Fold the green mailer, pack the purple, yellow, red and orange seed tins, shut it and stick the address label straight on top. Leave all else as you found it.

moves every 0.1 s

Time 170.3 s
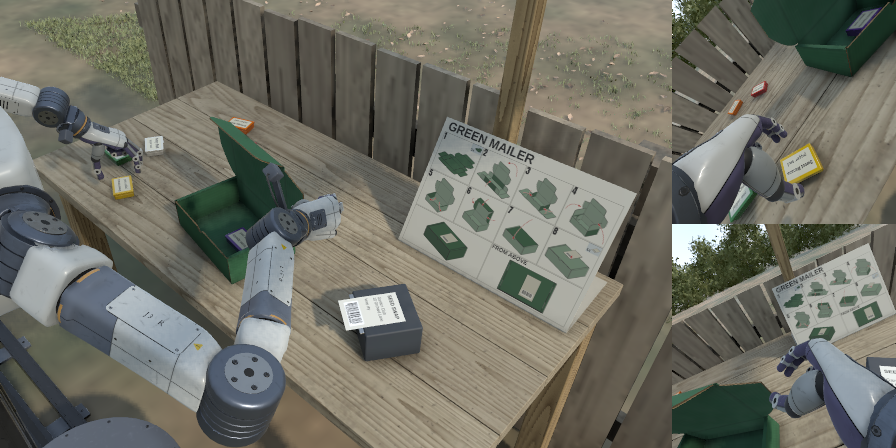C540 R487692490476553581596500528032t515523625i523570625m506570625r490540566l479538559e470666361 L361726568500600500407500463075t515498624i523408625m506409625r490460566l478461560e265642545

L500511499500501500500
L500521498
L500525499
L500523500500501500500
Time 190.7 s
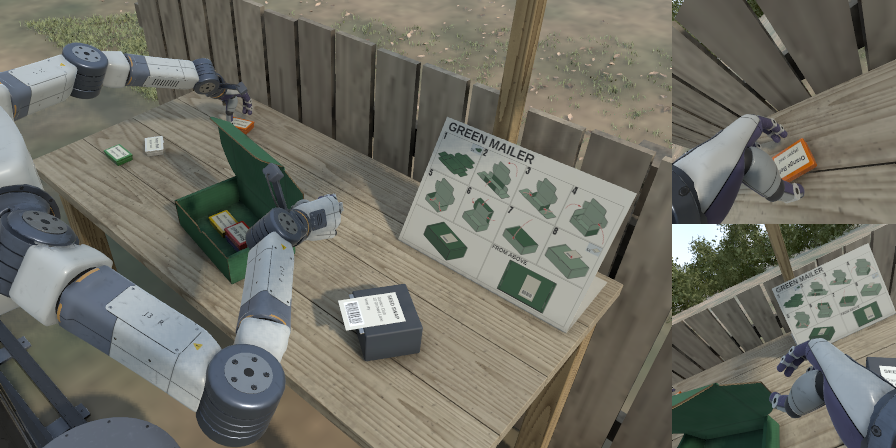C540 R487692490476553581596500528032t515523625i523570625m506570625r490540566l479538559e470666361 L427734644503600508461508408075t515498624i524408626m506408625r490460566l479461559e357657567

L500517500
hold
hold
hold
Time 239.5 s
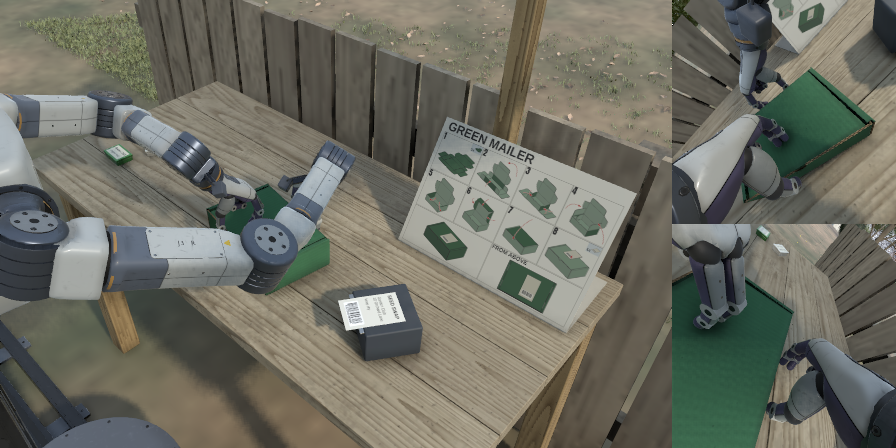C540 R483729526503600495451505587060t515509624i524584625m506584625r490540566l479540559e469674433 L446719505490599492419488443057t515489624i523416625m506418625r490460566l479461560e371677553

L501506502499499502500
L500508502
L500508502
L500508502500500502500i501497501
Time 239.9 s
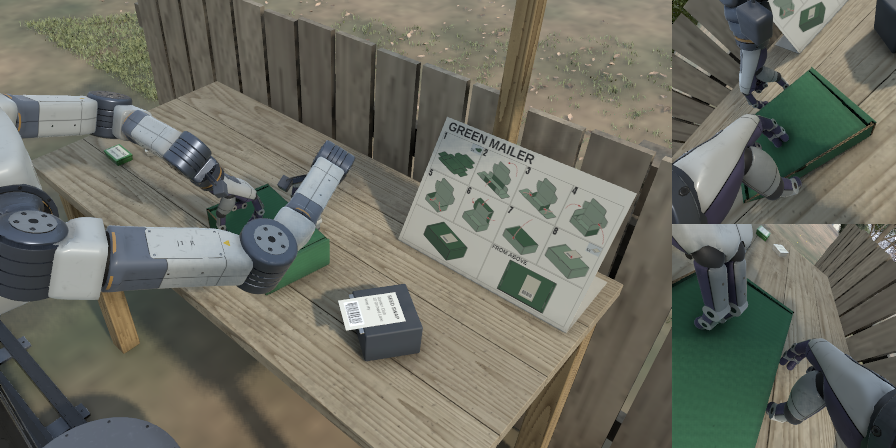C540 R482728526503600495451505587060t515509624i524584625m506584625r490540566l479540559e469674433 L446719505490599492419487442056t515489624i524417625m507419625r490460566l479461560e371677553

hold
Li501497501m499496501
R501495500501500500500t500510500i500490500m500491500 L499501502t500490500i500508500m500504500
R501481498502501499500t500512500i500488500m500488500 L499485502499501502500t500489500i500511500m500506500
R503469494505506497500t500512500i500488500m500488500 L501472506499506501500t500497500i499502500m500502500
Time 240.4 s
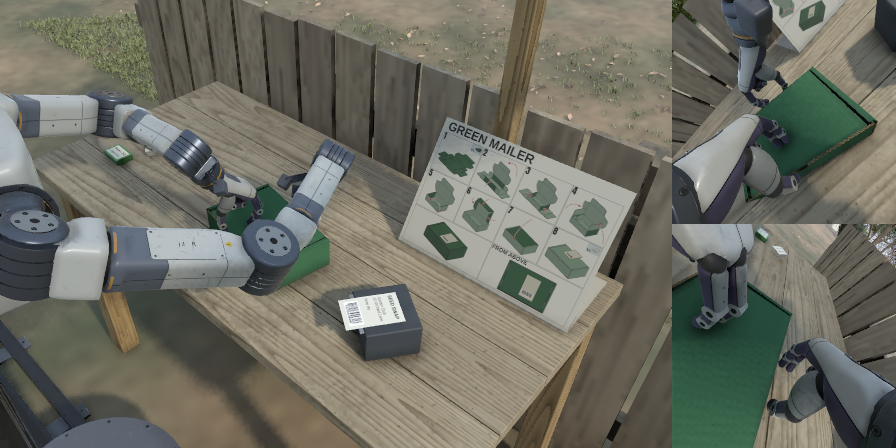C540 R483725526503600497452504587046t515516624i524576625m506577625r490540566l479540559e471673430 L446717506489599492419486443045t515482624i524423626m506421626r490460566l479461560e371676554

R504465487511515495500t500505500i500495500m500496500 L502469515500517499500t501485497i499507499m500510498r500500498l500500499
R505468478515523494500t500503500i500496500m500496500 L502477522500527498500t500499500i500503500m500503500r499500500l500501500
R505473472517526493500t500503500i500498500 L503486526499531497500t500498500m500505500r500500501l500500501e470485521
R505479468517526493500t500505499i500497500 L504494527499532496500t500494499i500505499m500504499r500500501l501500500e470487518
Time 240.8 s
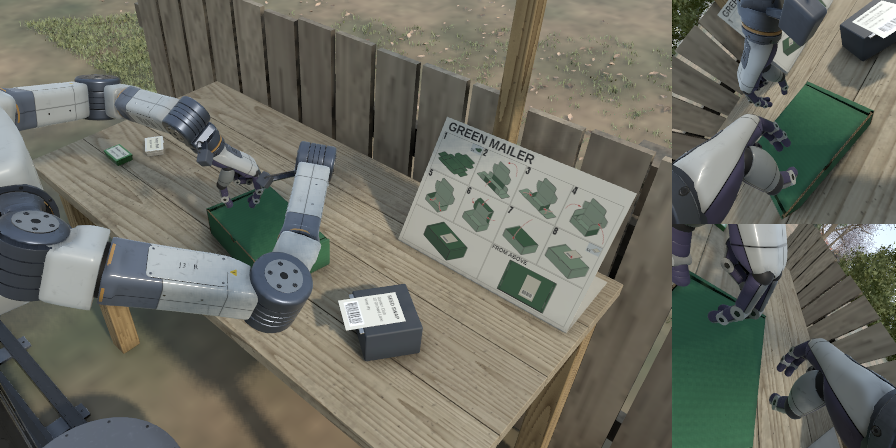C540 R486712518515598513479490597033t515522624i524570625m506570625r490540566l479540559e477673408 L447707514489599495404488473034t515477624i524428625m506427625r490460566l479461559e364669561

R505485461517525493500t500502500i500499500 L504496527499532496500t500501500i500501500m500502500l500499500
R505490454518525493500 L503496527500532496500
R506493448518525493500i500501500 L503495527500533496500t500505501
R506495446518525492500 L503495527500533496500i500499500
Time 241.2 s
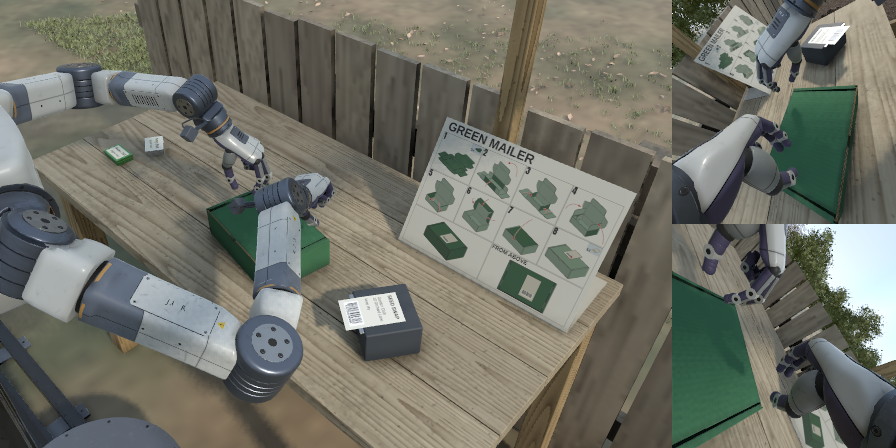C540 R488706500533590529512465593030t515524624i524569625m506569625r490540566l479540559e472679381 L448705525493600499402493520033t515477624i524429625m506429625r490460566l478460559e354665566

R506496447518526492500 L503496527499532497500l500501500
R504499448517526492500 L502497527499532497500
R501503448517526492500 L503496527500532496500
R498507447517527492500 L502497523500528496500
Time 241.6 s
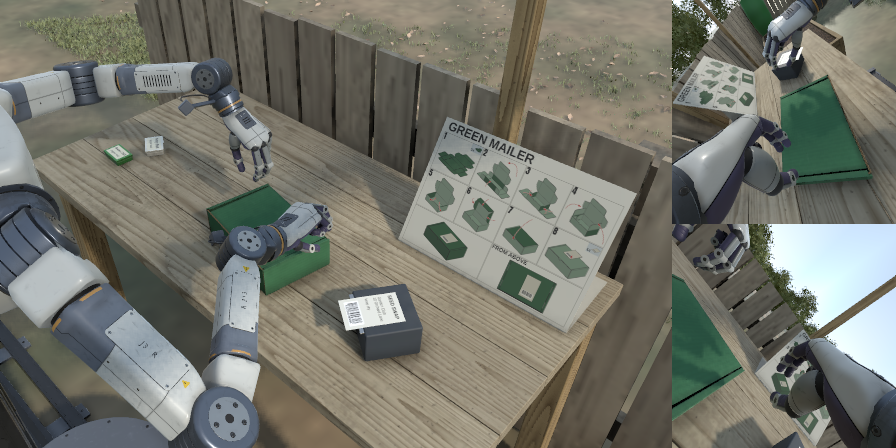C540 R490704478555576535537440571031t515524624i524569625m506569625r490540566l479540559e456690360 L450703537498600500422499562034t515478624i524429625m506429625r490460566l478461560e354664566

R494511447517527492500e449528470 L501498512500516498500
R491514447518527492500e447526476
R490515447518527492500e447524482
R493517451516526493500e451522489
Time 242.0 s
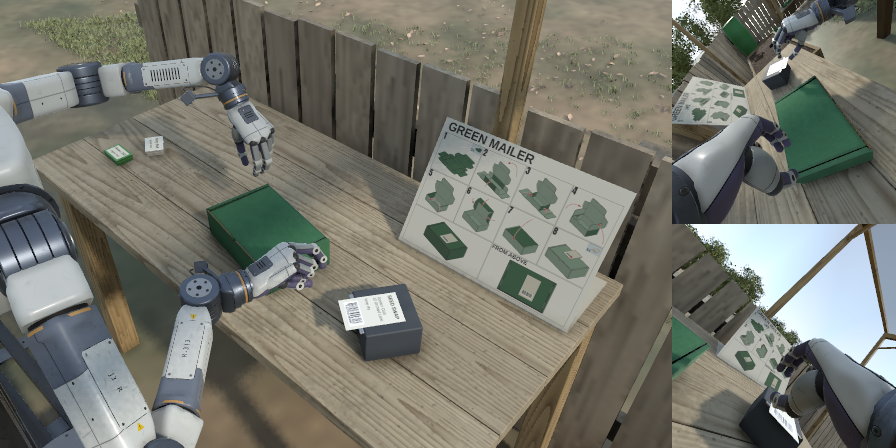C540 R487708455575560529550421536031t515524624i524570625m506569625r490540566l479540559e435700349 L450702540500600500431500572034t515478624i524429625m506429625r490460566l478461560e356665566

R501523459514523494500e461519497
R511527471510518495500
R520528487505511497500
R522523499
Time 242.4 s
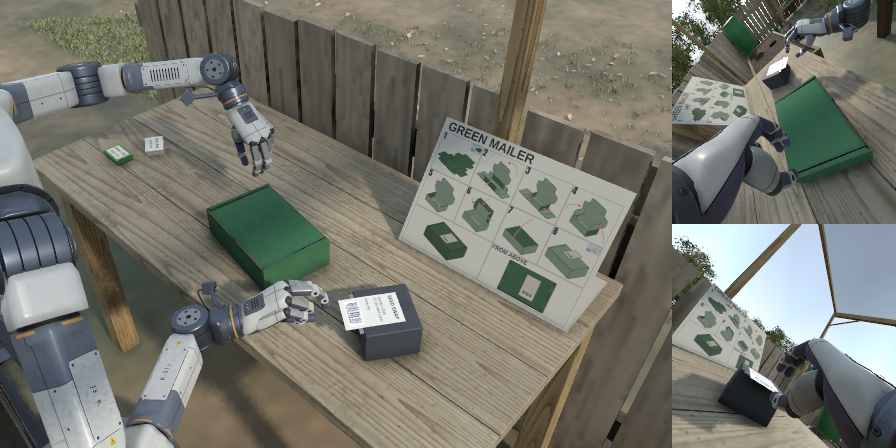C540 R491717442585550518549413510031t515524624i524570625m506569625r490540566l479540559e424706349 L450702540500600500431500572034t515478624i524429625m506429625r490460566l478461560e356665566

R513513502500501500500
hold
hold
R509501502t500504500i500496500m500497501
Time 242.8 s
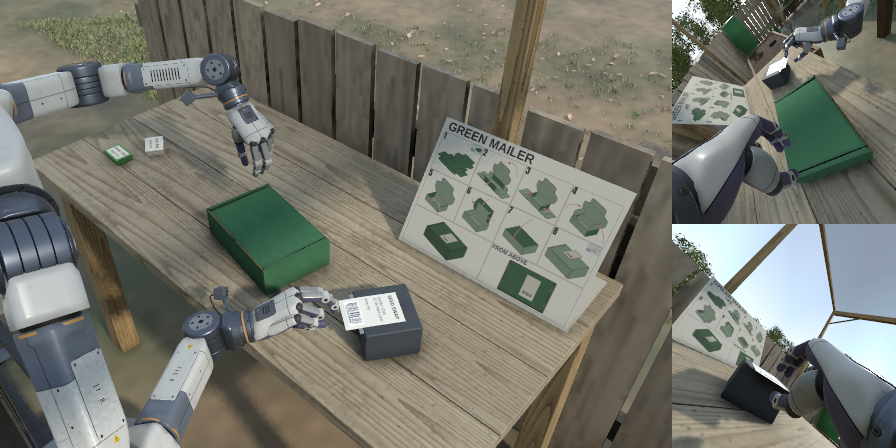C540 R494720443585550517549413510031t515524624i524570625m506569625r490540566l479540559e424707351 L450702540500600500431500572034t515478624i524429625m506429625r490460566l478461560e356665566

R519502504t500505500i500495500m500496501
R524503505t500505500i500495500m500495500
R521502505t500505500i500495500m500494500
R513501503t500504500i500495500m500494500
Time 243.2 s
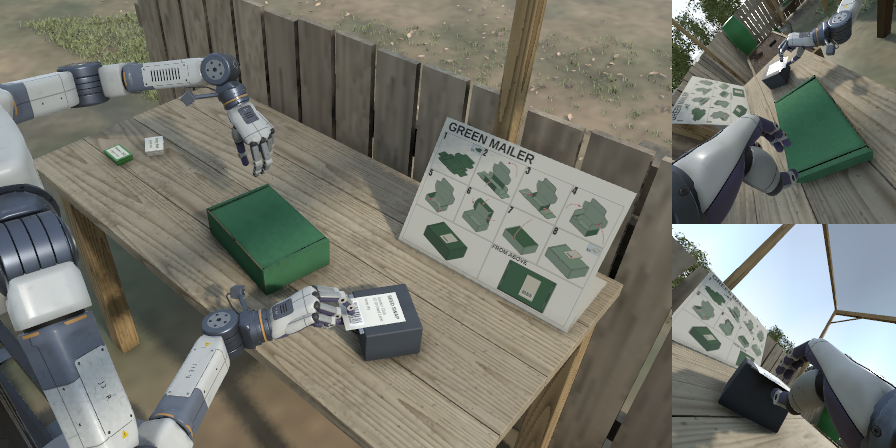C540 R503721445585550517549413510020t515530624i524564625m506564625r490540566l479540559e428708354 L451703540500600500431500572034t515478624i524429625m506429625r490460566l478461560e356665566

R504499500t500504500i500495500m500495500
R500498500t500505500i500495500m500494500
R500498500t500505500i500495500m500494500
R500498500t500505500i500494500m500494500
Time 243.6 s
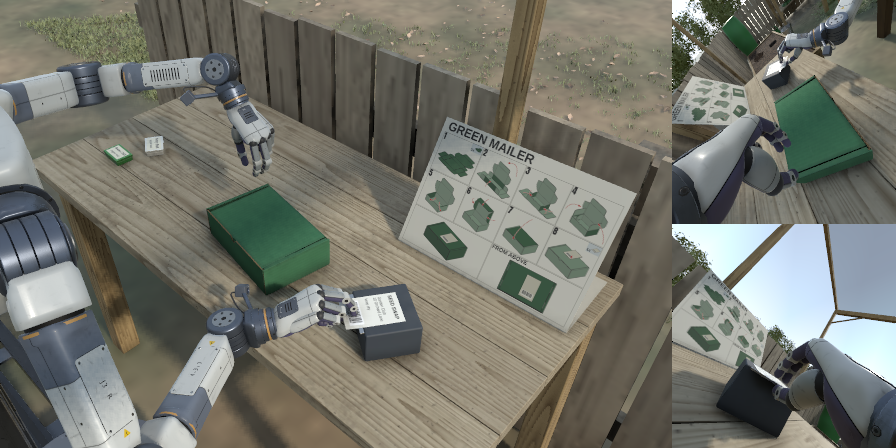C540 R504721445585550517549413510008t515535625i524558626m506557626r490540566l479540559e428707354 L450702540500600500431500572034t515478624i524429625m506429625r490460566l478461560e356665566

R500498500t500505500i500494500m500494500
Rt500505500i500494500
Rt500505500
Rt500504498i499497498m500497498
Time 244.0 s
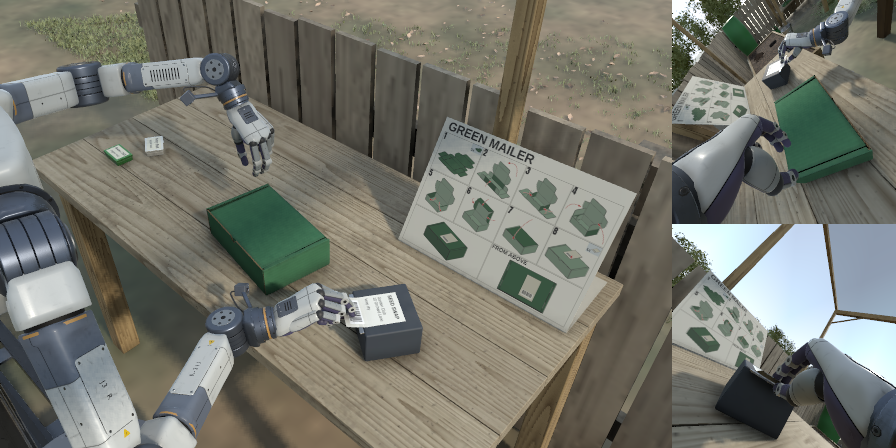C540 R504720445585550517549413510000t515538625i524553626m506553627r490540566l479540559e428707354 L450702540500600500431500572034t515478624i524429625m506429625r490460566l478461560e356665566

Rt501509496i498495497m500495496r500500498l500500498
Rt501514494i498493496m499492495r500500497
Rt501515494l501500497
R499495500t501514495m499493497r500500497
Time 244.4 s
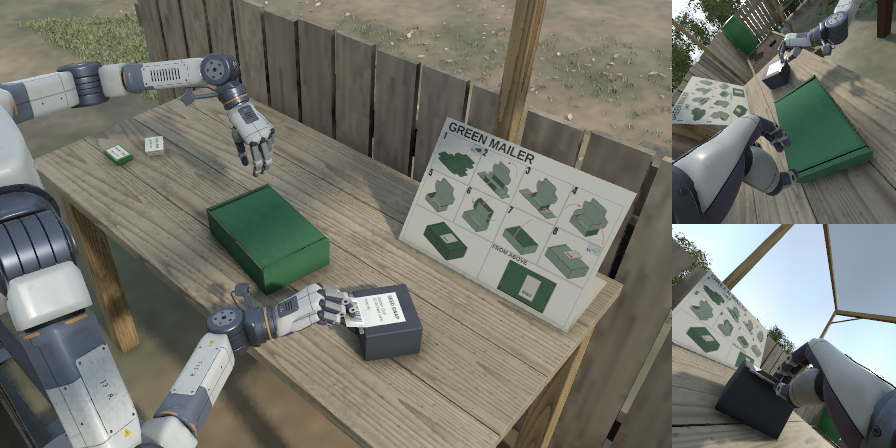C540 R504720445585550517549413510000t515540624i524552625m506552625r490540564l479540557e428707354 L450703540500600500431500572034t515478624i524429625m506429625r490460566l478461560e356665566

R498487500r500500497l501500498e505496498
R499480500l500500498e507494497
R503475500t502511496r500500497l500500498e508494498
R506472501l500500498e509494499
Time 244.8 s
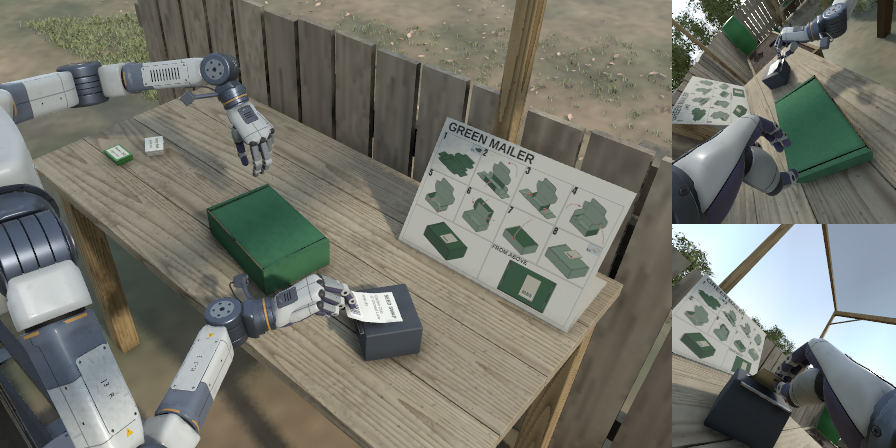C540 R504713445585550517549413510000t515541624i524552625m506552625r490540561l479540555e431705353 L450702540500600500431500572034t515478624i524429625m506429625r490460566l478461560e356665566

R505470501r500500497l500501498e510494499
R500466502e510494500
R493463504e509495501
R484467513500497500500r500501498l500501498e507501507
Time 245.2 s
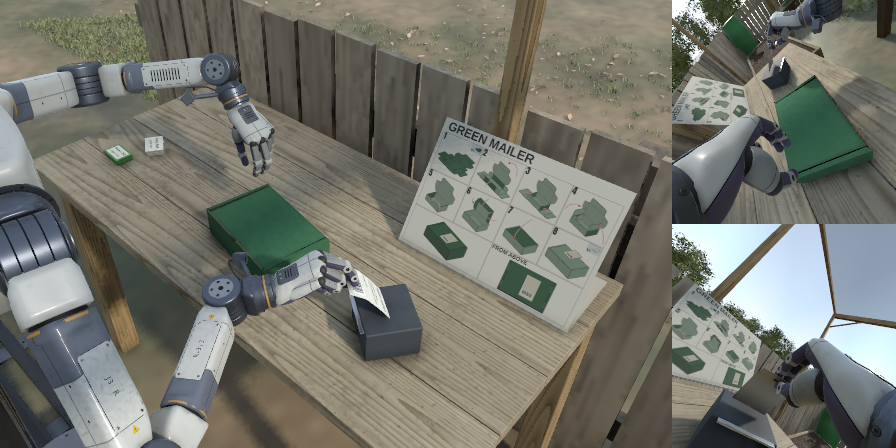C540 R504698446585550517549414510000t515541624i524552625m506552625r490540558l479541553e435703353 L450702540500600500431500572034t515478624i524429625m506429625r490460566l478461560e356664566

R475479527500494500500e503510517
R470490537500492500500e499517525
R469496542500491500500t501512496r499501499e497519529
R469499543501491499500e496518530
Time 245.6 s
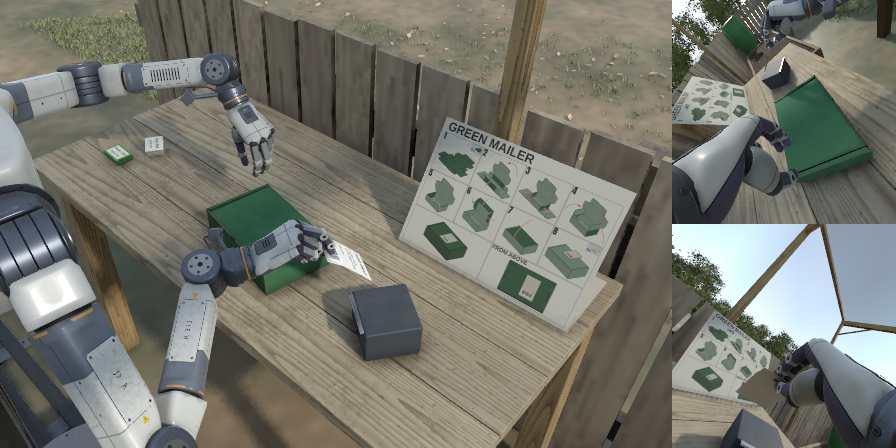C540 R493692460582551525548414515000t515541624i524552625m506552625r490541556l478541551e435709363 L450703540500600500431500572034t515478624i524429625m506429625r490460566l478461560e356665566

R469499543501490500500e496516531
R469499542500490500500r500502499e496515531
R468499543500490500500e495514533
R468499543500490500500e495512533
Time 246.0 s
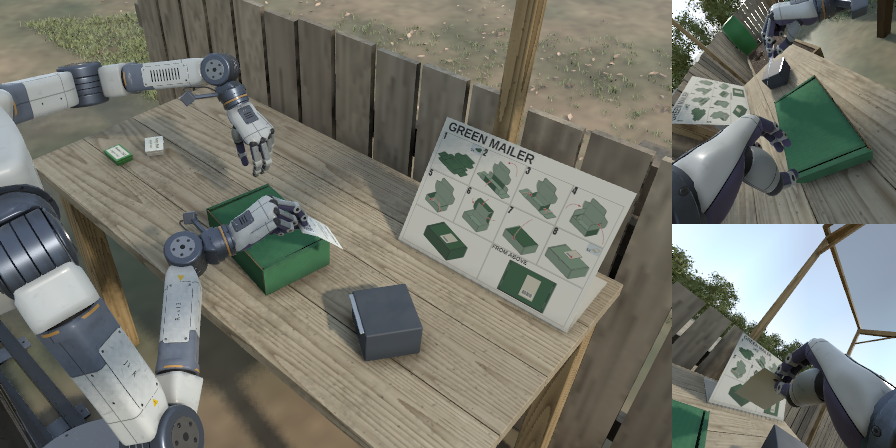C540 R479692479578550537545413521000t515541624i524552625m506552625r490543556l478542551e433716377 L450702540500600500431500572034t515478624i524429625m506429625r490460566l478461560e356665566

R468499542500491500500e495510533
R468499542500491500500
R469498542500490500500
R471502541500490500500
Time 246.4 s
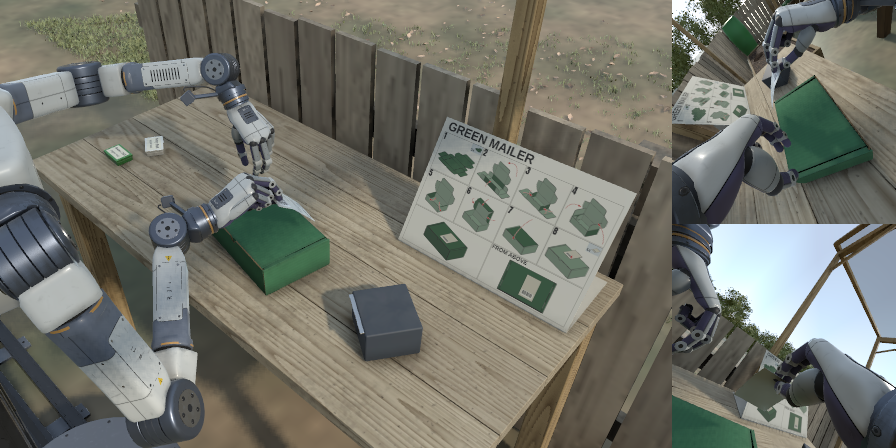C540 R465691498573550547542413527000t515541624i524552625m506552625r490543556l478542551e431720391 L450702540500600500431500572034t515478624i524429625m506429625r490460566l478461560e356665566

R473507537500492500500e494504526
R480515527500494500500e495502515
R490524513e495502500
R495529502e494502491
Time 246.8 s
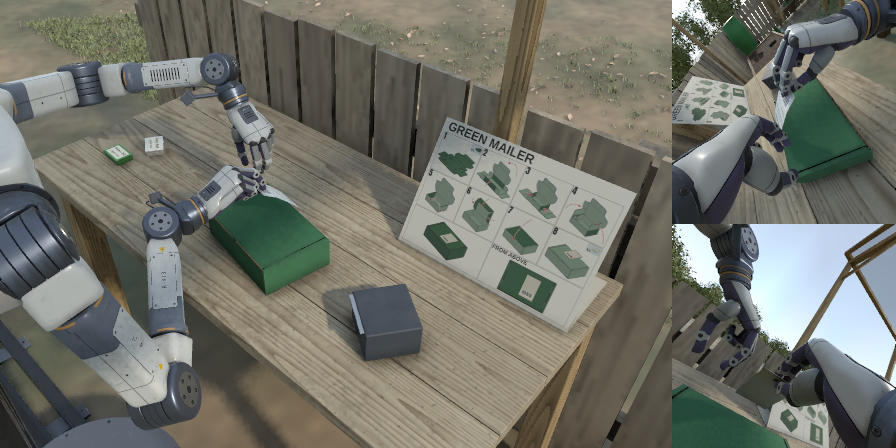C540 R457697510569550553539413531000t515541624i524552625m506552625r490543556l478542551e428721398 L450702540500600500431500572034t515478624i524429625m506429625r490460566l478461560e356664566

R495528496e494502488
R493525495
R492522494
R492520494
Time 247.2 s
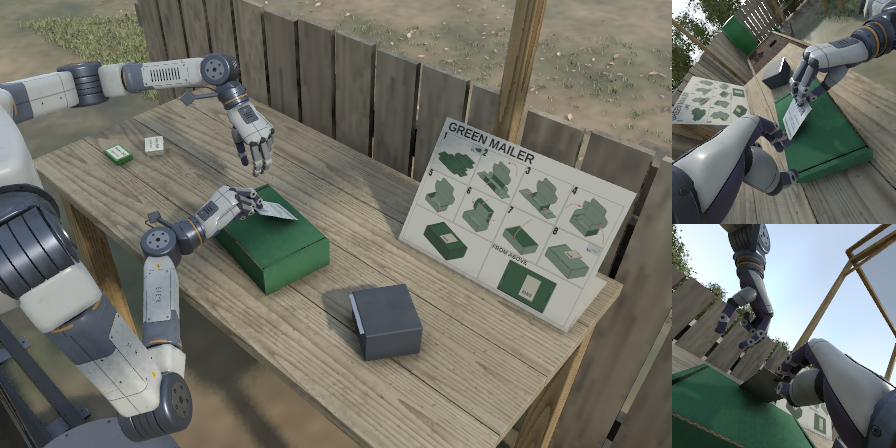C540 R454708508568550553539413531000t515541624i524552625m506552625r490543556l478542551e425722394 L450702540500600500431500572034t515478624i524429625m506429625r490460566l478461560e356665566

R493519494
R495518496
R496519497
R498514498
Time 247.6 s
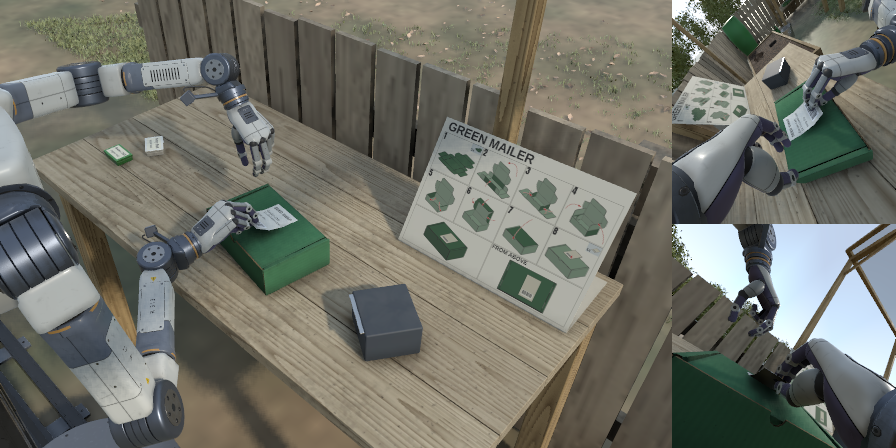C540 R452716507568550553539413531000t515541624i524552625m506552625r490543556l478542551e422723391 L450702540500600500431500572034t515478624i524429625m506429625r490460566l478461560e356665566

R499507499
hold
hold
hold
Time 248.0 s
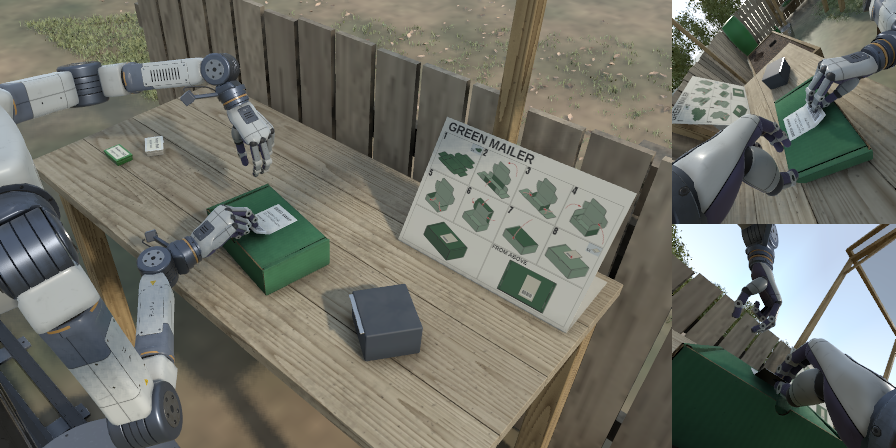C540 R451718506568550553539413531000t515541624i524552625m506552625r490543556l478542551e422723390 L450702540500600500431500572034t515478624i524429625m506429625r490460566l478461560e356665566

R500498499t501511496i498494498m500492496 L511507486500501500500
R499497499500502501500 L521515471
R499499499500503501500 L526519464
R499502499 L525518466e526506486
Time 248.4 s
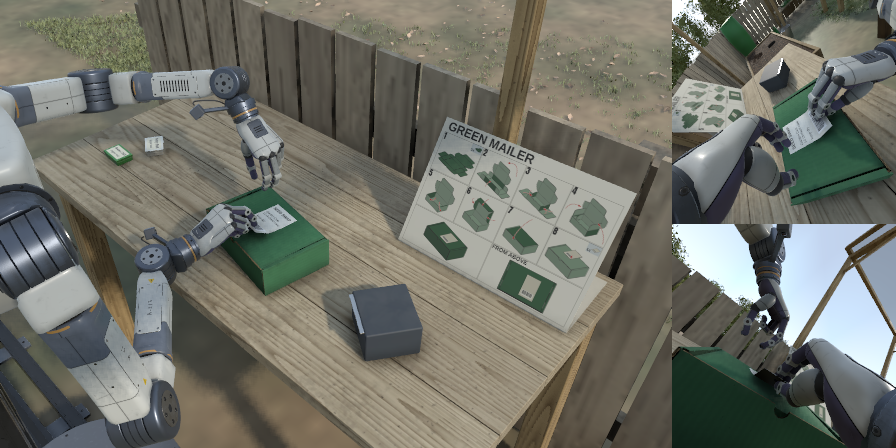C540 R451717506569550552541414530000t515541624i523552625m507552625r490543556l478542551e421723391 L457708531499600500432500573034t515478624i524429625m506429625r490460566l478461560e363667562

R499502499500501500500 L524518466500501499500
L522517469
L515518479
L507518491
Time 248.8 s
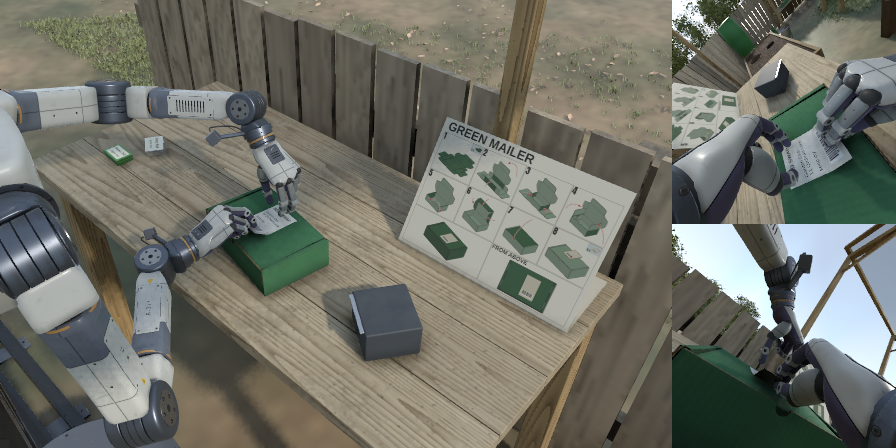C540 R451718506570550551541414530000t515541624i523552625m507552625r490543556l478542551e420723391 L466715518500600500432500574034t515478624i524429625m506429625r490460566l478461560e373671555

L501517499
L499514501
L499508500
L499508500
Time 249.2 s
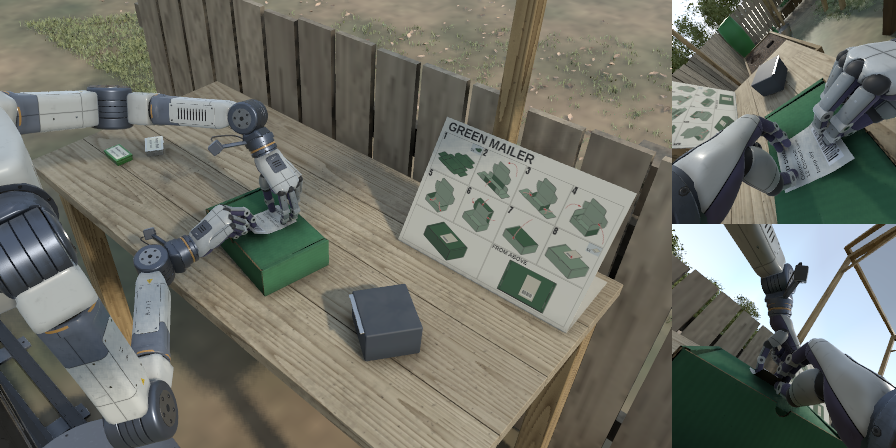C540 R451718506570550551541414530000t515541624i523552625m507552625r490543556l478542551e420723391 L467719518501600500432500573034t515478624i524429625m506429625r490460566l478461560e373673554

hold
hold
Lm500499501
Rt501509497i499496499m499494497
R501499500t500503499i500499500m499498499 Lt500499501
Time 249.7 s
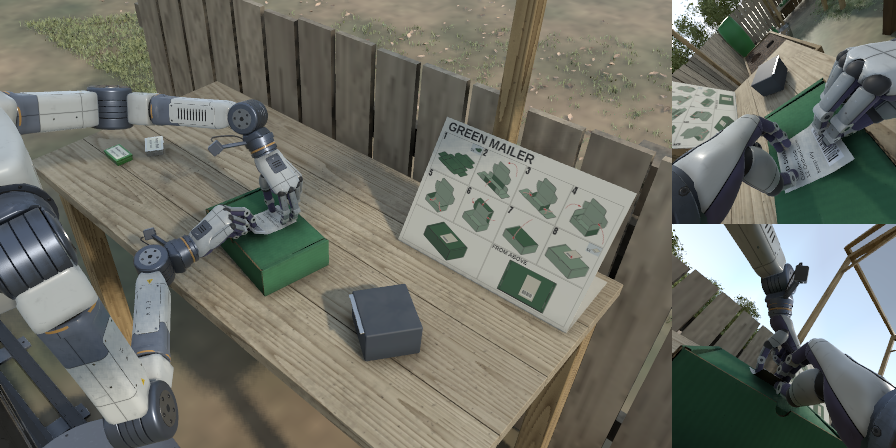C540 R451718506570550551541414530000t515541624i523552625m507552626r490543556l478542551e420723391 L467719518501600500432500573034t515478624i524429625m506429625r490460566l478461560e373673554

R501498500t500499500i500501500m500501500
R501497500t500497500i500503500m500503500
R500497500t500495500i500506500m501505500
R496498497t500491500i500509500m500510500r500498504l500500503
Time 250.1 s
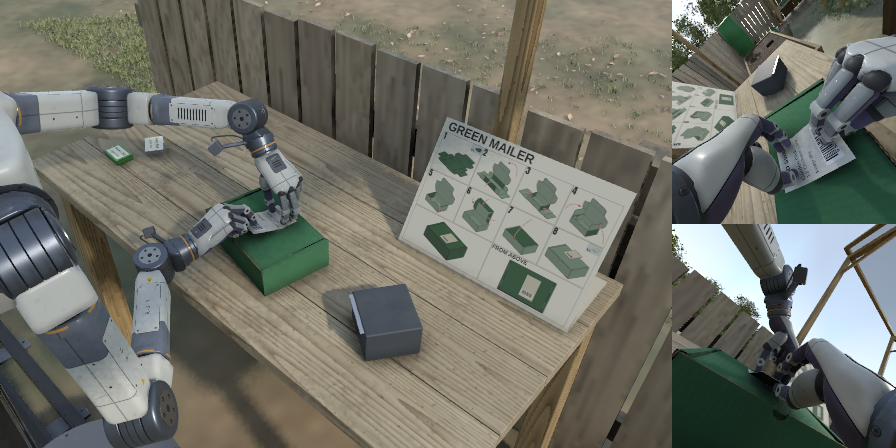C540 R451717506570550551541414530005t516536624i523556625m507556626r490543556l478542551e420723391 L467719518500600500432500573034t515478625i524429625m506429625r490460566l478461560e373673554

R490498493t499491500i500507500m500507500l500499503
R485497489t499493500m499504500r500498507l501498506e496501491 Lm500498501
R481495486t499495499r500500504l500499504 Lt496499500
R476492480500500500500t498497499r500500503l500500503 Lt494500499
